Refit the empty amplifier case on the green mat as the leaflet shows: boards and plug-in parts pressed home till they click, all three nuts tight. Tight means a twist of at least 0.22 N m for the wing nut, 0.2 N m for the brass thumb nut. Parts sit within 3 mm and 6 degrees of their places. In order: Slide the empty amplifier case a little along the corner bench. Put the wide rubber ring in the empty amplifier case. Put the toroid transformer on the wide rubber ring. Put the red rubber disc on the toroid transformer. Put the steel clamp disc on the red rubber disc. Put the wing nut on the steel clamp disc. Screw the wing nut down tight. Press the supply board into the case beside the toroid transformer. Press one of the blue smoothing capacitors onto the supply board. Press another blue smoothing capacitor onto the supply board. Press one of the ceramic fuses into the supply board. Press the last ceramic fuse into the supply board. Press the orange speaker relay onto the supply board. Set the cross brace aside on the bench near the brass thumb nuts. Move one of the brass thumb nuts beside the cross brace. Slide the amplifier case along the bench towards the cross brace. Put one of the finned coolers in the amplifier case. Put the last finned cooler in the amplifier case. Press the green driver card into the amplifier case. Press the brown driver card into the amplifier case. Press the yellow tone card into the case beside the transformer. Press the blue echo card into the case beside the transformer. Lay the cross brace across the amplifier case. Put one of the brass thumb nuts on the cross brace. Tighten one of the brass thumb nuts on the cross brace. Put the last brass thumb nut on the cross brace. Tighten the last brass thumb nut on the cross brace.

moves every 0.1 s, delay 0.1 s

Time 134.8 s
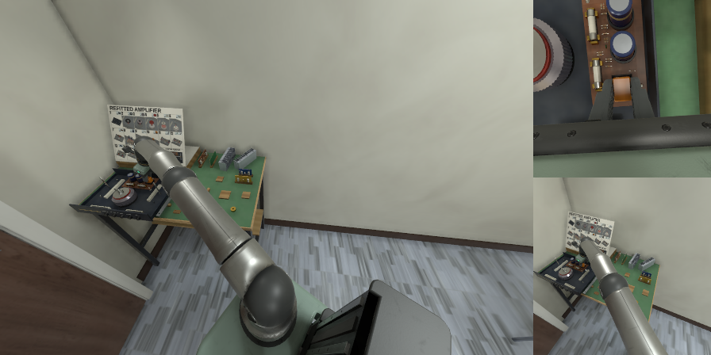C544 R350660409459591506515500599020e437597341

R500509501
R499511501
R499512501
hold
hold
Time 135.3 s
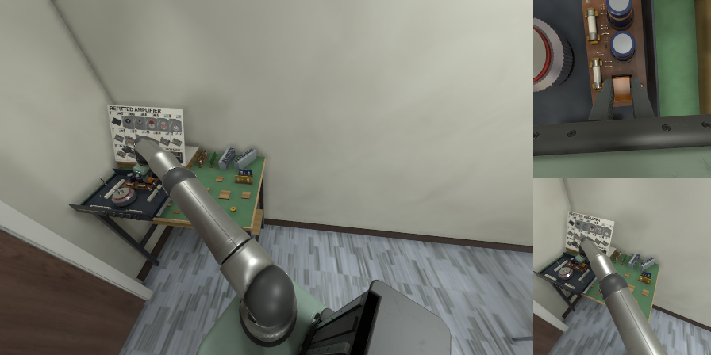C544 R350660409459591506515500599020e436598341

R500509501
R501507501
R501506501
hold
hold
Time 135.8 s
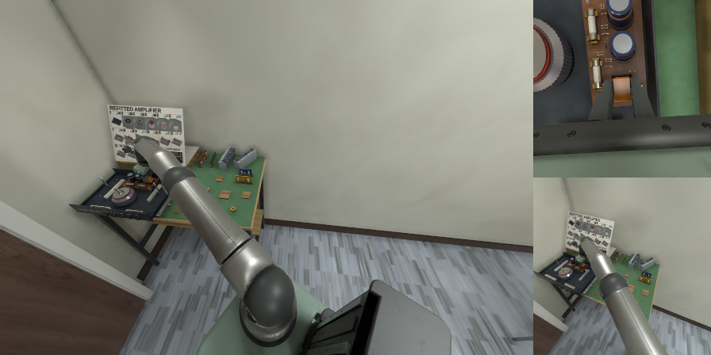C544 R350660409459591506515500599020e437597341

R501503500500500499514
R501498500500499499511
R501482499500498500500
R504469499500497499500
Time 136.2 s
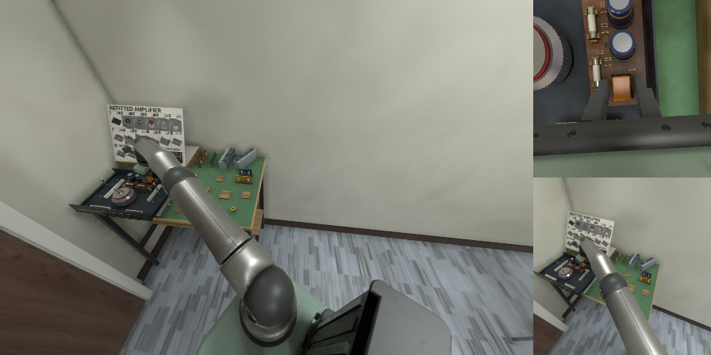C544 R351659409460591506513500599031e437597341

R511476499501491498500
R516491499501485496500
R519498498501483495500
R519500497501482495500
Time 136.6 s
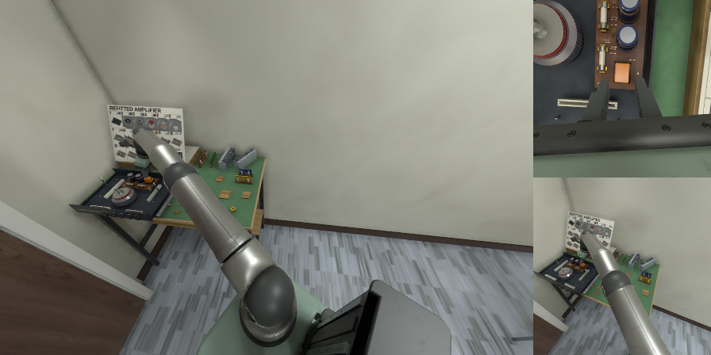C544 R356650408463593501497498600031e439593341

R520500498501482495500
R519501499501483495500
R519501498501483495500
R520500498501483495500
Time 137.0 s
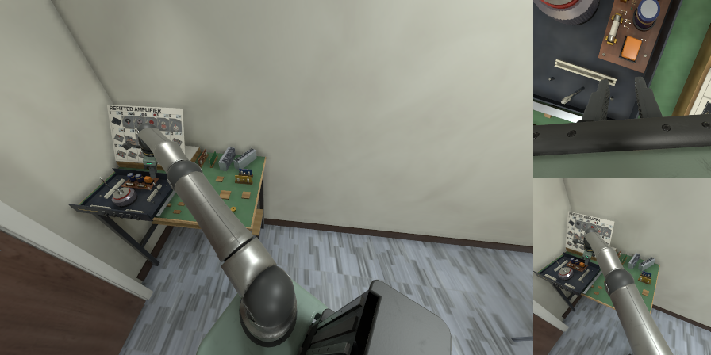C544 R364651407471596494471498596031e441593343

R519501499501483495500
R518501499501483496500
R518501500501482496500
R517500501502482496500
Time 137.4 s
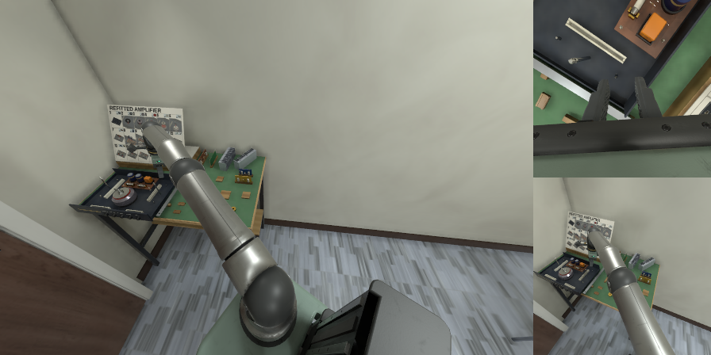C544 R374651407481598488443499582031e443592345

R515501503503483496500
R514500506504483497500
R513500507504483497500
R513501508504483497500
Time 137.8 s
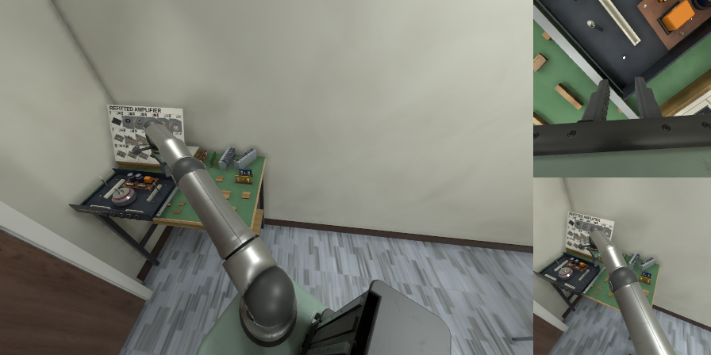C544 R380651409489599490423498564031e444592345

R512501508504483497500
R512501509504483497500
R511501509504483498500
R510503510504483498500
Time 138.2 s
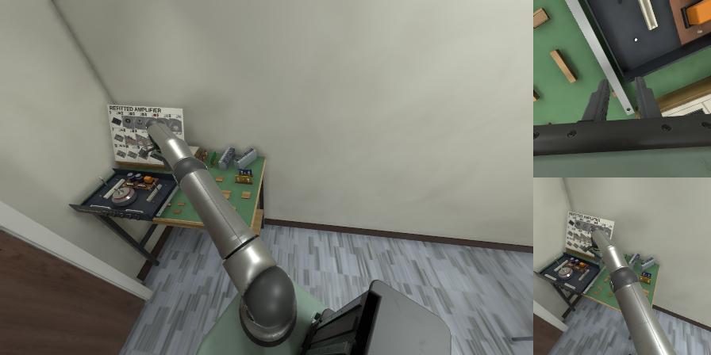C544 R385651413495600494409498542031e445592346

R510507511505483497500
R509513510504483497500
R508520507503487498500
R506526504502492499500
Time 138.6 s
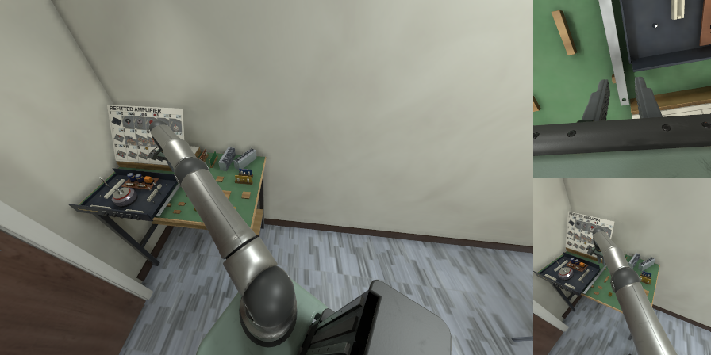C544 R389655417499600498402500520031e445593347

R504517501502496500500
R502505500501499500500
hold
hold
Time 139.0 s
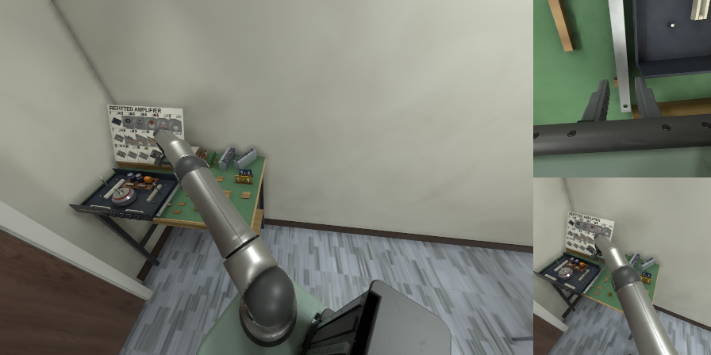C544 R390661418500600500401500515031e446591347

R499508499500500500493
R499516499
R499518499
R500514499
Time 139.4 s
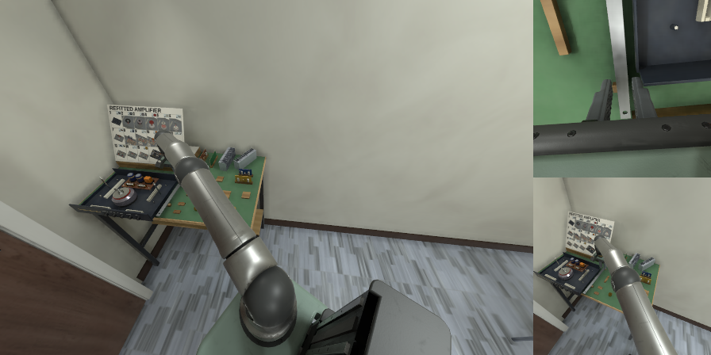C544 R390666417500600500401500515024e445593347

R500508500
hold
hold
R500500500
R500500500500500500476
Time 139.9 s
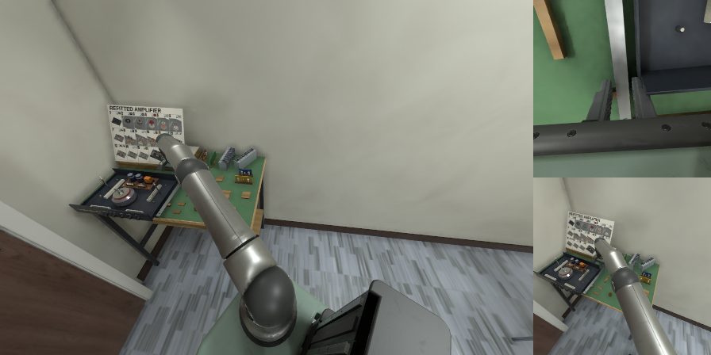C544 R390669417500600500401500515024e445594347

hold
hold
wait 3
R500498500
R501486500
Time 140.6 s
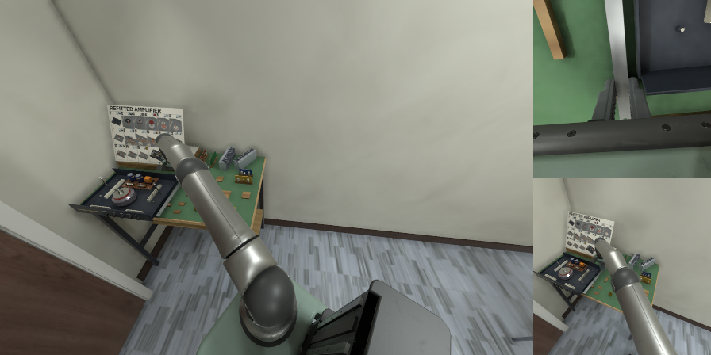C544 R390669417500600500401500515015e445594347

R506475499
R523479499
R542491498499500500500
R552497498e532455499
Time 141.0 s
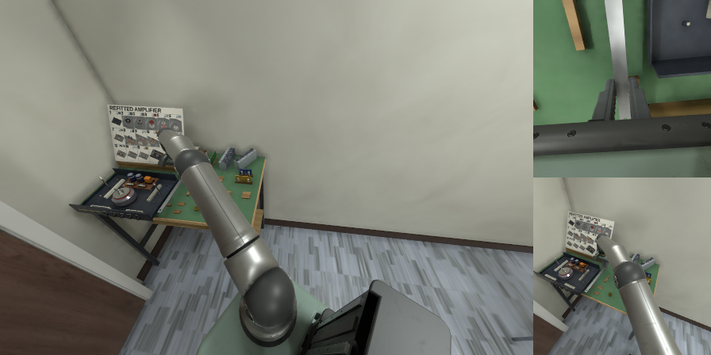C544 R397661417500600501401500515015e448585346

R553498497e532462499
R552499497e530468498
R553500497
R553500497
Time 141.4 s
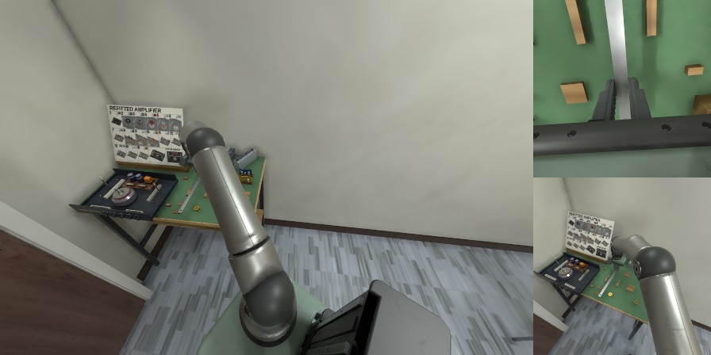C544 R420661416500600500401500515015e462567345

R553499497
R552499498
R550501498
R537509498
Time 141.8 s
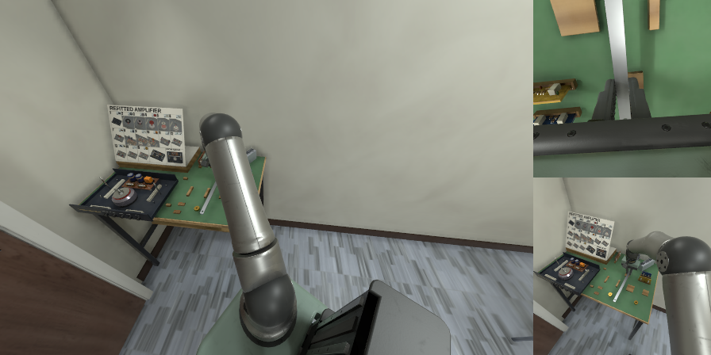C544 R444661414500600500401500515015e474557343

R522516499
R509513500
hold
hold
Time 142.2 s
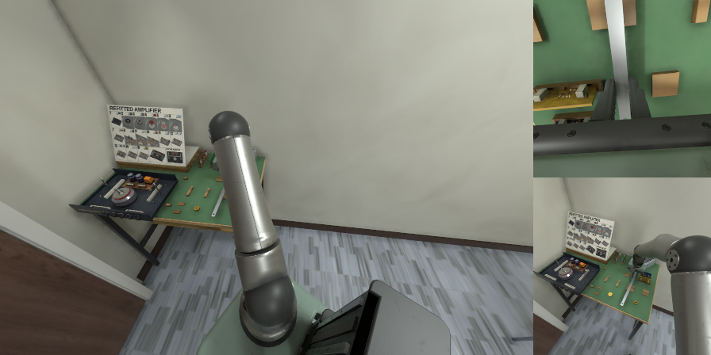C544 R452666414500600500401500515015e479556344

hold
R500504499
R500508499
R499510500
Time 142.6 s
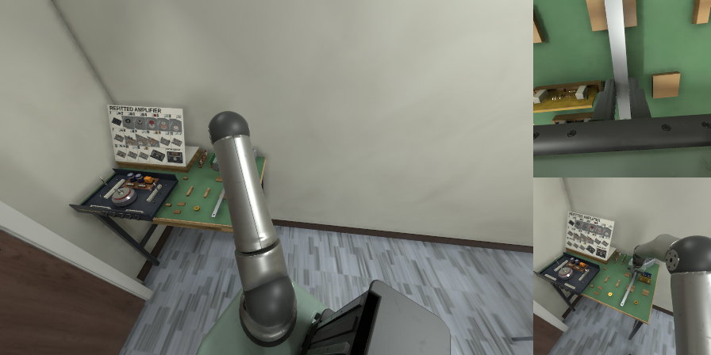C544 R452667414500600500401500515015e479556344

R499509500500501500500
R500505500
hold
hold
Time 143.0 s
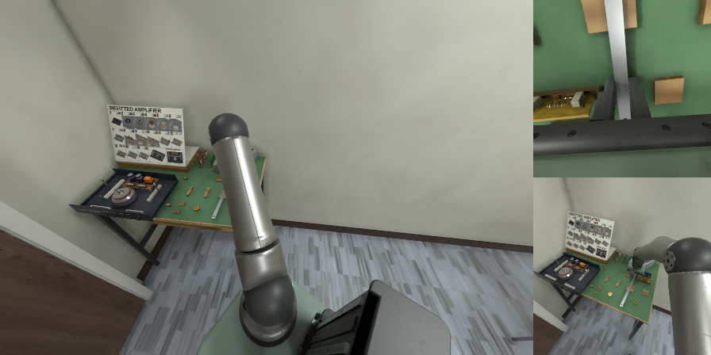C544 R452670414500600500401500516015e478558345

R500500500500500500514
R500500500500500500509
hold
hold
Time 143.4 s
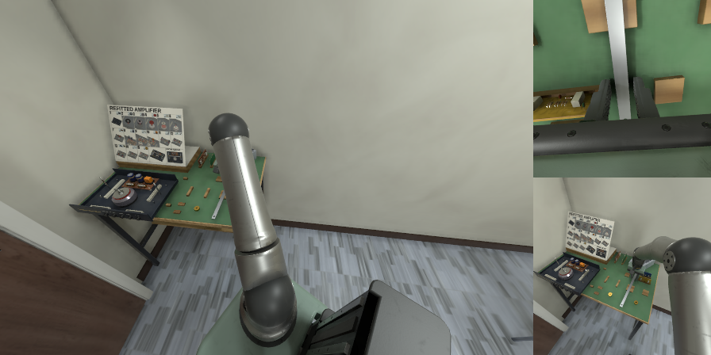C544 R452670414500600500401500516024e478558345

R499498499500499500500
R495488494500497500500
R490479486500493500500
R483484475500488500500
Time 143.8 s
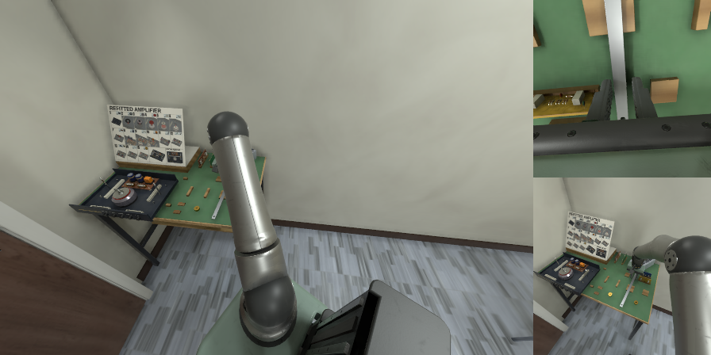C544 R450665411500600500401500511024e478554342

R477495466500484500500
R474500462500482500500
R473500462500482500500
R474500463500482500500
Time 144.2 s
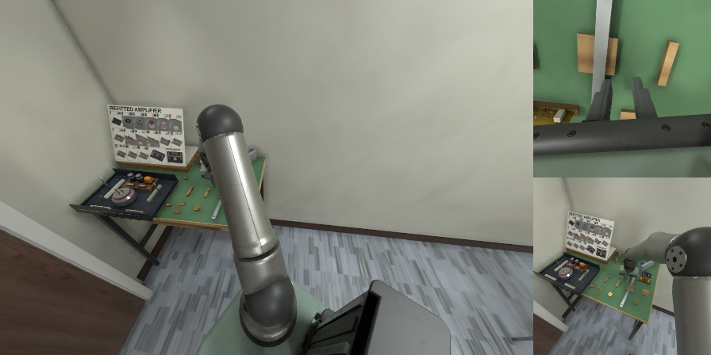C544 R440664397500600500401500488024e476549336

R473500462500482500500e495491487
R473500462500482500500
R474500463499482500500
R475499466500483500500
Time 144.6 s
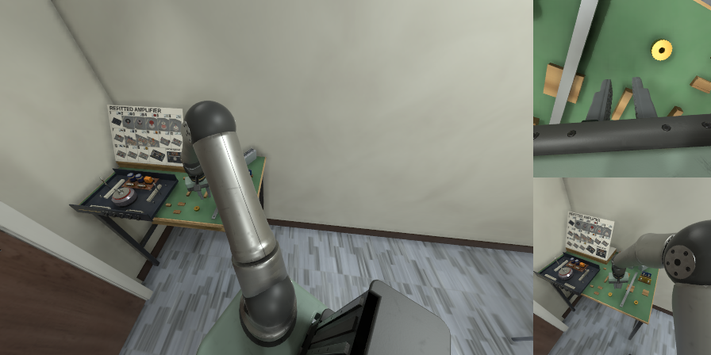C544 R428664380500600500408500461024e473545330

R480500471500486500500
R489500482499492500500
R496500495
R500500500500500500500
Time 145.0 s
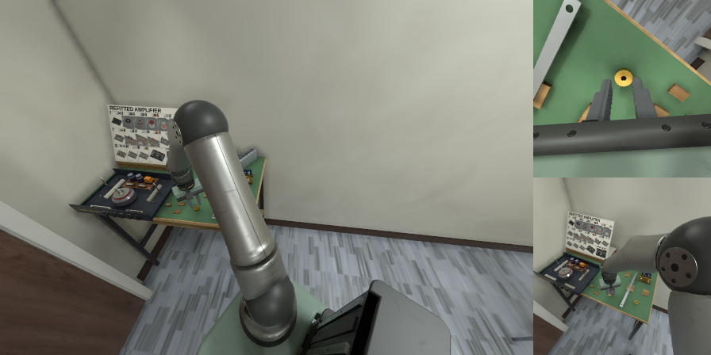C544 R421664370500600500416500446024e470543326

R500500500
hold
R500500500500500500517
hold
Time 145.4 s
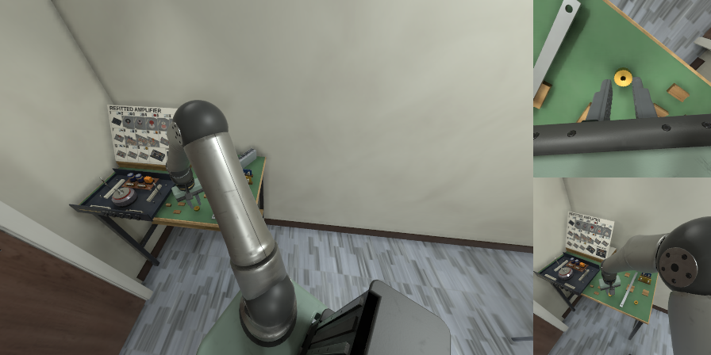C544 R421664370500600500416500446039e470543326

hold
hold
R500501500
R500508499
R499515499
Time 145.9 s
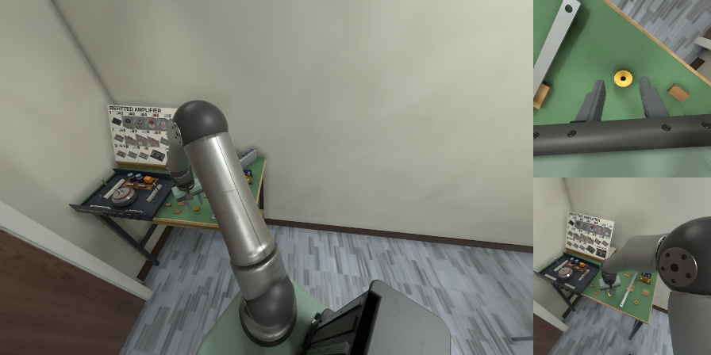C544 R421665370500600500416500446041e469544326

R499517499
R500515500
R500509500
hold
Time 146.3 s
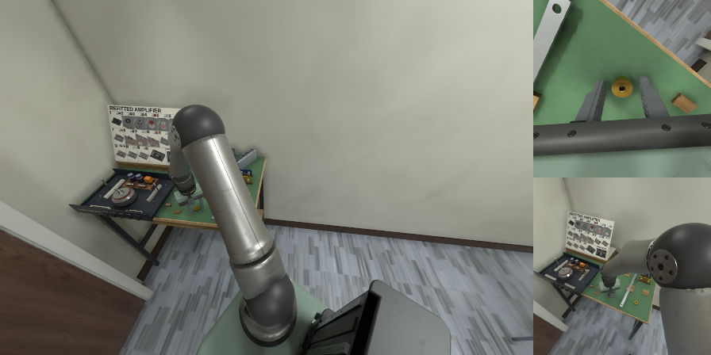C544 R421671370500600500416500446041e467547329

hold
hold
R500500500500500500460
hold
hold
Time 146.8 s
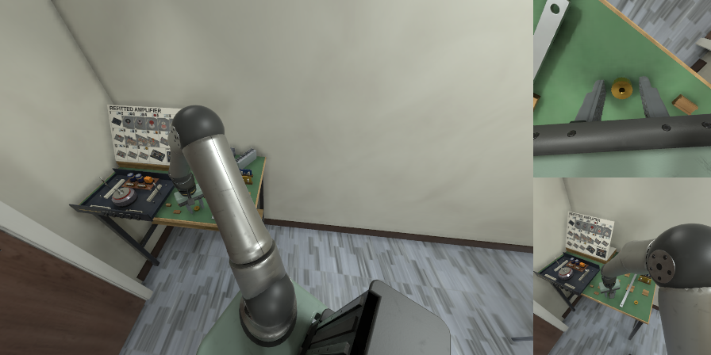C544 R421671370500600500416500446023e467546329

hold
R502493500
R505482500500498500500
R515480498500494500500
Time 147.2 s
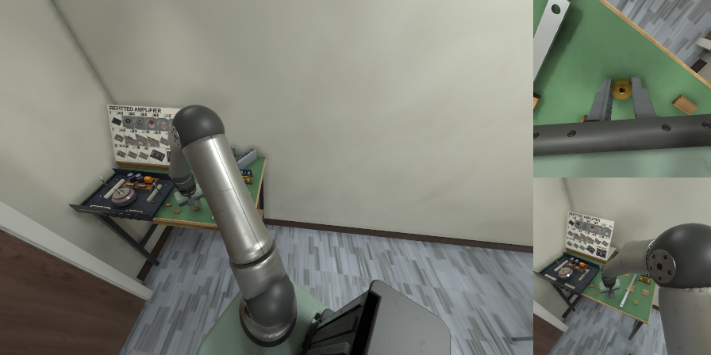C544 R422669370500600500416500446022e469544327

R530489497500489500500
R533501497500488500500
R523512497500492500500
R511517498499496500500
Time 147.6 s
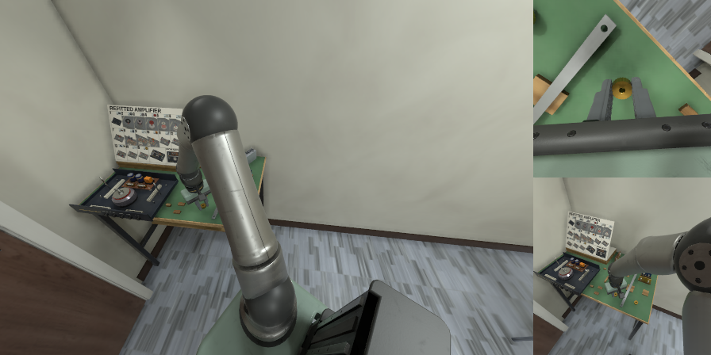C544 R433666369500600500425500434022e476541326

R504515499
R501508500
R500503500
hold
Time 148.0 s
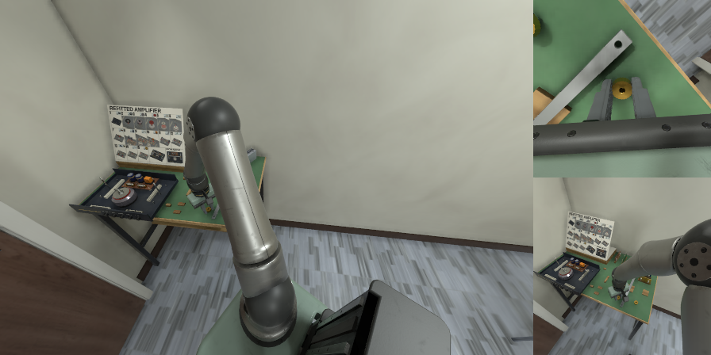C544 R435671368500600500426499432022e476543328

hold
R500501501501500500515
hold
hold
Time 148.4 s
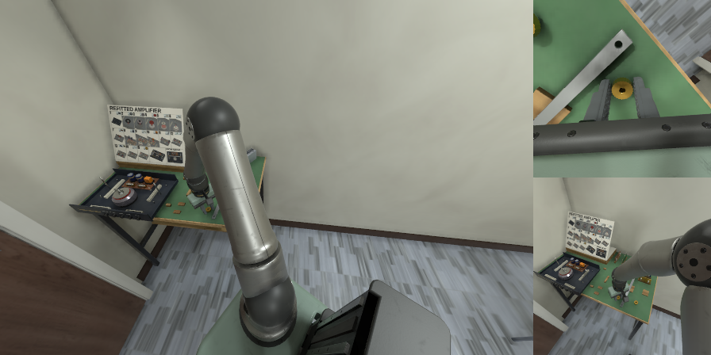C544 R435672368500600500426500432037e475542328

hold
R499492500
R497478501
R489471505
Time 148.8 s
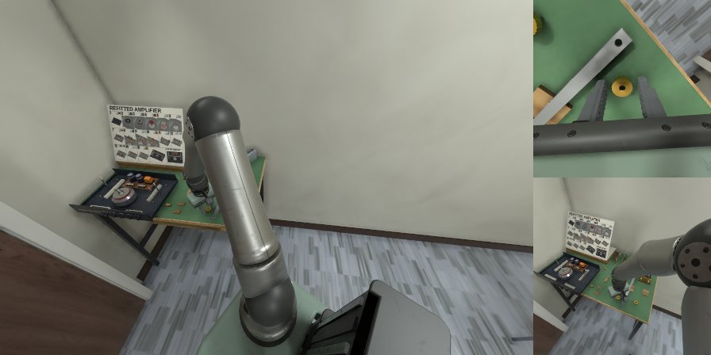C544 R434669369500600500426500432037e476542327

R476476512499501499500
R464485517499502499500
R459494520500502500500
R458499521500502500500e480522516
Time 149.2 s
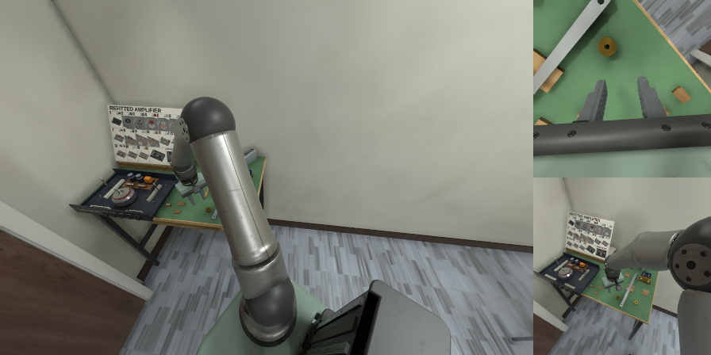C544 R423660374500600500425500434037e474542326

R457501521500503500500e478525517
R457501521
R457500521501502501500
R457500521501502501500
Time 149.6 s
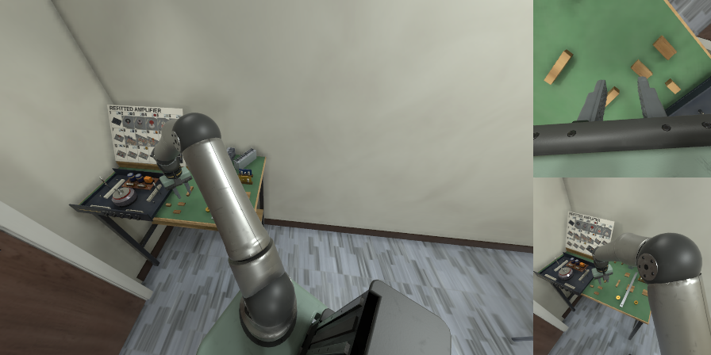C544 R401660385500600500422500437037e461555334

R457500521500502500500
R460501519500502500500
R467501516500502500500
R478500511
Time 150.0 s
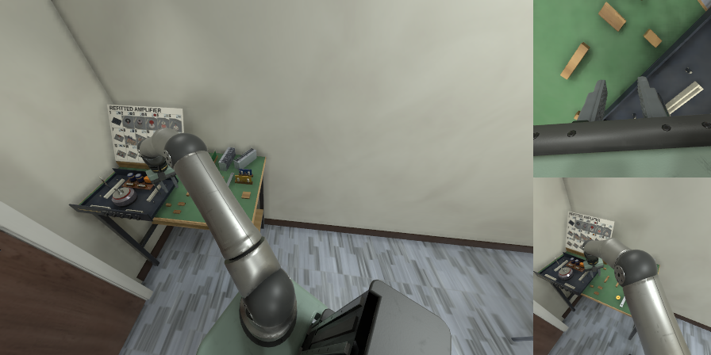C544 R384660393501600499421500439037e449571339

R490500505501501501500
hold
hold
hold
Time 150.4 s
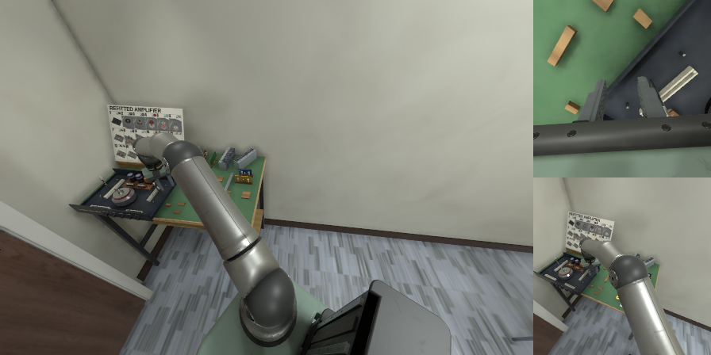C544 R382660395500600500420500440037e447573339

R500509500
R500517500
R500521500
R500518500
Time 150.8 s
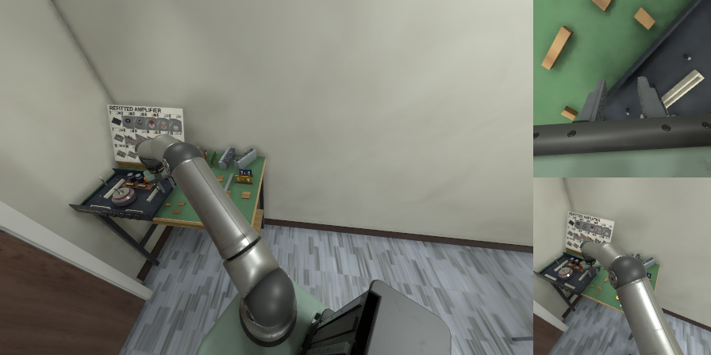C544 R382665395500600500420500440037e447574339

R500511500
hold
hold
hold
R500500500500499500463
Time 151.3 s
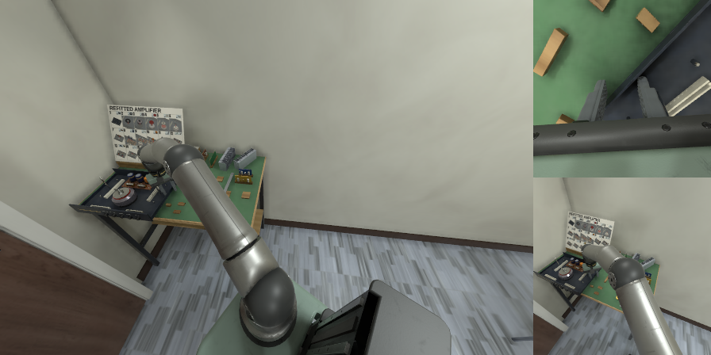C544 R382669395500600500420500440037e446576340

R500499500
hold
hold
R501498500
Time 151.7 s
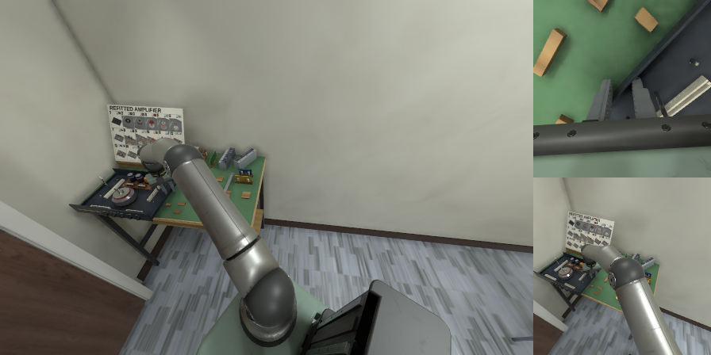C544 R382668395500600500419500441023e446576340

R501497500500497500500
hold
hold
R500491501500496498500
R500485501499496497500
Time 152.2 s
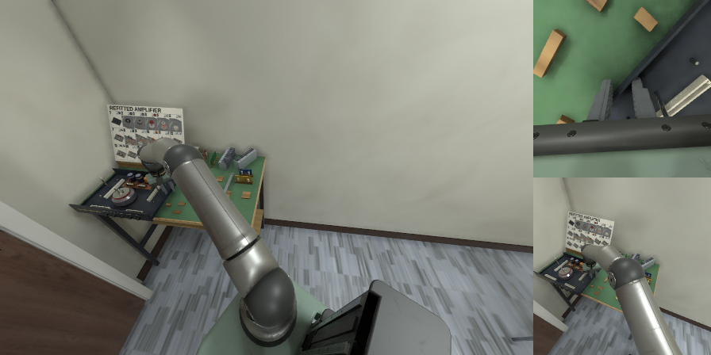C544 R382668394500600500419500441023e446577340

R500478500499496496500
R500476499500496496500
R500482499
R501481500
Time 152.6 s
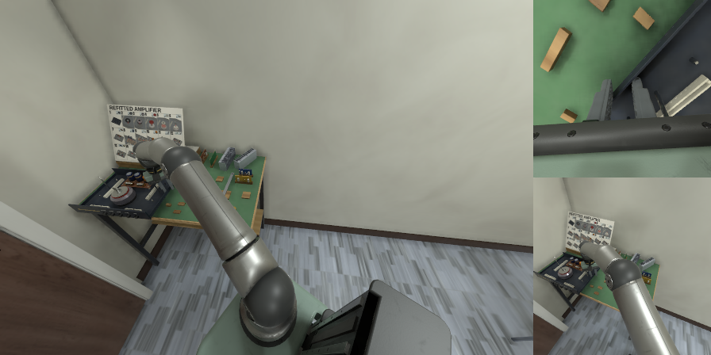C544 R382664394505600499419504442023e445578339

hold
R501486500
R503490500
R514489499
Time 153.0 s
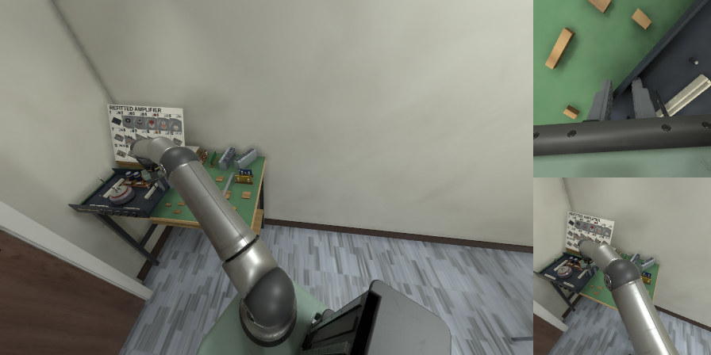C544 R382663394506600499419504442023e445577338

R527489497
R537489498
R534490498
R521490498
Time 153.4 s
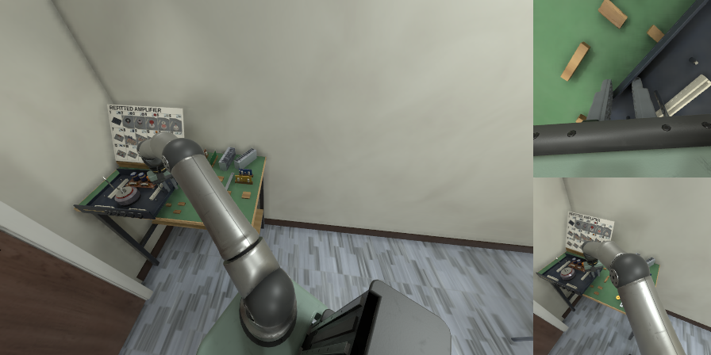C544 R392663393505600499419504441023e452567338

hold
hold
R502489501
R504489501
R514489499
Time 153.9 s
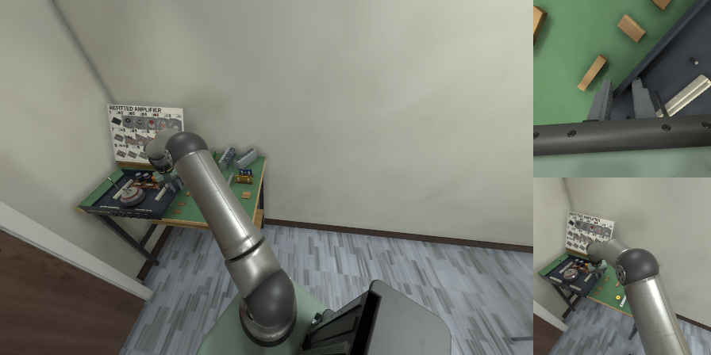C544 R395663392506600499419504441023e453566338

R527489498
R536489498e523480501
R536489498
R533489496
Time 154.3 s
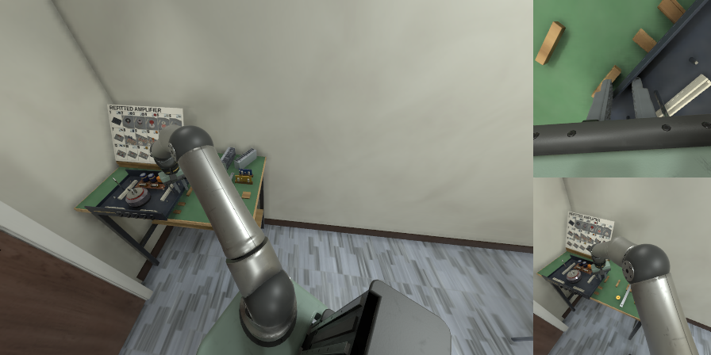C544 R403663391505600499419504441023e458561337

R533489496
R534490497
R534490497
R534490497
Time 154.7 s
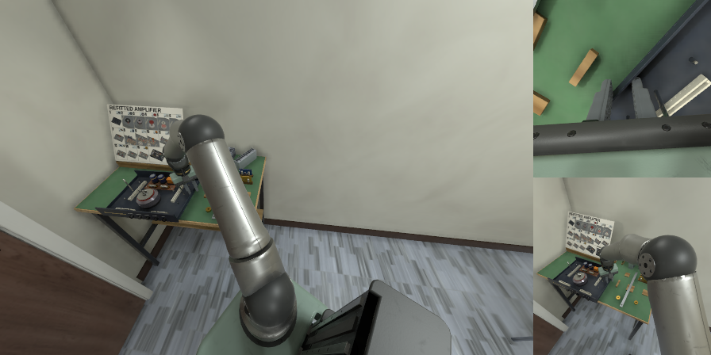C544 R417663389505600499419504441023e468552335

R532491497
R523496498500496501500
R513501499500496502500
R505504500500497502500
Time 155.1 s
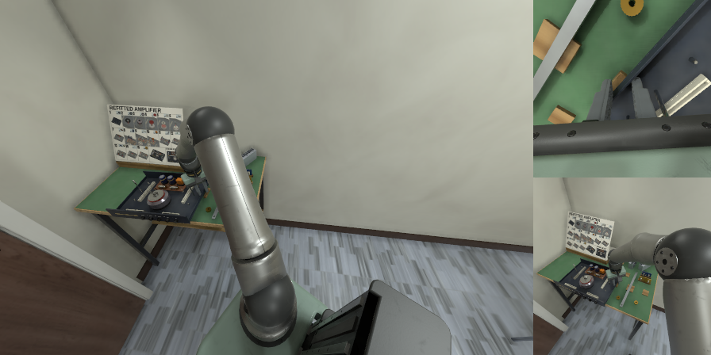C544 R427664388504600499419503441023e472549334

R503504500500497501500
R502499500
R502497500500496500500
hold
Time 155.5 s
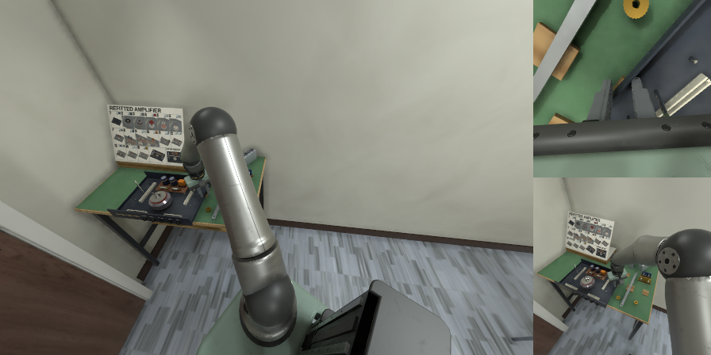C544 R427667388501600500419501442023e472550336

hold
R501502500500497500515
R501498500500496499500
R502482501499495499500
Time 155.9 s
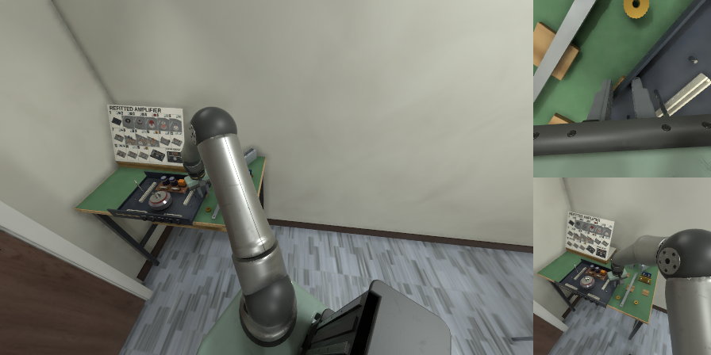C544 R427667389501600500419501442027e472550336

R502467504499494499500
R509466511498490496500
R513473517497486494500
R515483521497484494500
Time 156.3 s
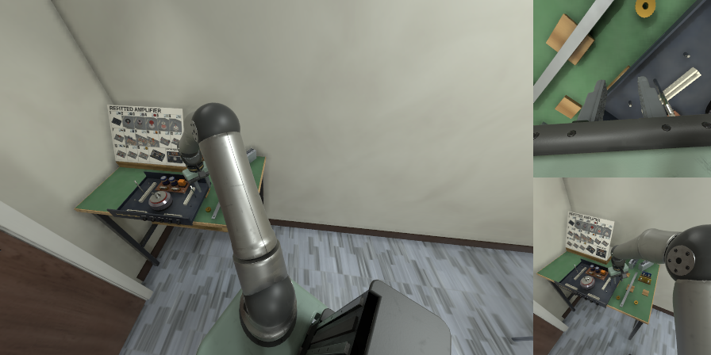C544 R430654392505600498427503432038e476548334

R516491521497483493500
R516497522497483493500
R516499522497483493500
R516499522497483493500
